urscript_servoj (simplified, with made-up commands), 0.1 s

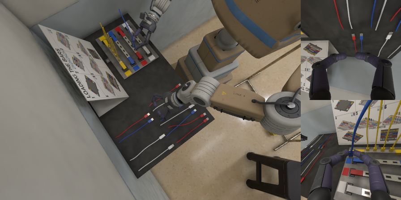R joints 4 19 -20 107 -17 -30 130, 497 -137 131, 82 45 -36, 37 -89 -27, 7, tips 0 -11 145, 0 12 146. L joints 91 30 -114 90 -42 -23 60, 544 199 112, 53 -14 -84, -3 98 -18, 19, tips 0 18 130, 0 -18 131. Torso joints 533. Base. Camera 629 321 860, -11 -22 -97, -91 42 0
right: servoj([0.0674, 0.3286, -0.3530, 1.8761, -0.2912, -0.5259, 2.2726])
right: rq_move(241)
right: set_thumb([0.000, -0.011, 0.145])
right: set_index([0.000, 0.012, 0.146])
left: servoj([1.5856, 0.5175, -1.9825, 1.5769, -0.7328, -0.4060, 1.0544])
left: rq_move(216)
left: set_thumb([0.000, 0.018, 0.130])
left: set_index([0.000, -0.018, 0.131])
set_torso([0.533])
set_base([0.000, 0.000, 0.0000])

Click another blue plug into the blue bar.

right: servoj([0.0614, 0.2409, -0.4295, 1.8510, 0.0279, -0.6518, 1.9368])
right: rq_move(255)
right: set_thumb([0.000, 0.013, 0.132])
right: set_index([0.000, -0.023, 0.124])
left: servoj([1.5405, 0.3443, -2.0316, 1.3588, -0.8356, -0.4586, 1.1684])
left: rq_move(217)
set_torso([0.532])
